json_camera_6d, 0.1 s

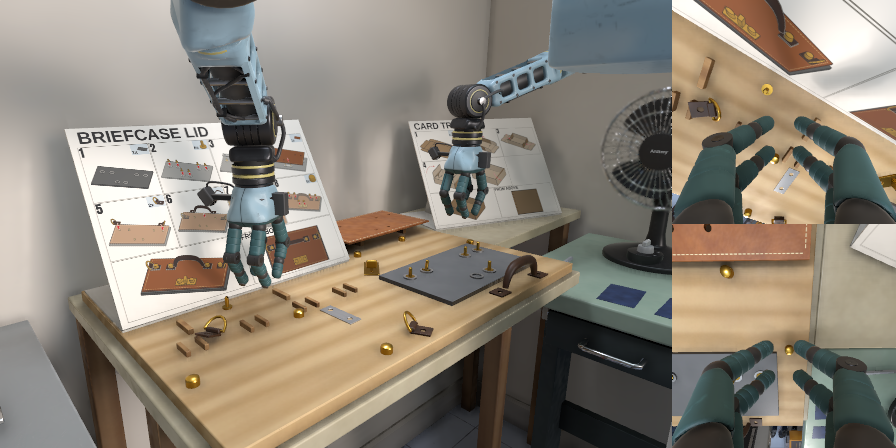R 269 -32 971, 1 97 25, 75 -18 64, 20, tips 19 -18 131, 19 18 131, -19 18 131, -19 -18 131. L -113 72 681, 2 97 26, 32 -25 91, 20, tips 18 18 131, 19 -18 131, -19 -18 131, -19 18 131. Base. Camera 314, -1 -97 -26
{"right": {"position": [0.269, -0.032, 0.971], "rotation": [-0.666, -0.182, 0.723, 0.746, -0.176, 0.643], "gripper": 0.020, "thumb": [0.019, -0.018, 0.131], "index": [0.019, 0.018, 0.131], "middle": [-0.019, 0.018, 0.131], "ring": [-0.019, -0.018, 0.131]}, "left": {"position": [-0.113, 0.072, 0.681], "rotation": [-0.947, -0.066, 0.316, 0.322, -0.250, 0.913], "gripper": 0.020, "thumb": [0.018, 0.018, 0.131], "index": [0.019, -0.018, 0.131], "middle": [-0.019, -0.018, 0.131], "ring": [-0.019, 0.018, 0.131]}, "base": [0.000, 0.000, 0.000]}

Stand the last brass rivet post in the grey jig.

{"right": {"position": [0.269, -0.032, 0.971], "rotation": [-0.666, -0.182, 0.723, 0.746, -0.177, 0.642], "gripper": 0.020, "thumb": [0.019, -0.019, 0.131], "index": [0.019, 0.018, 0.131], "middle": [-0.019, 0.018, 0.131], "ring": [-0.019, -0.018, 0.131]}, "left": {"position": [-0.144, 0.087, 0.671], "rotation": [-0.812, -0.142, 0.567, 0.584, -0.216, 0.782], "gripper": 0.020, "thumb": [0.018, 0.018, 0.131], "index": [0.019, -0.018, 0.131], "middle": [-0.019, -0.017, 0.131], "ring": [-0.019, 0.018, 0.131]}, "base": [0.000, 0.000, 0.000]}
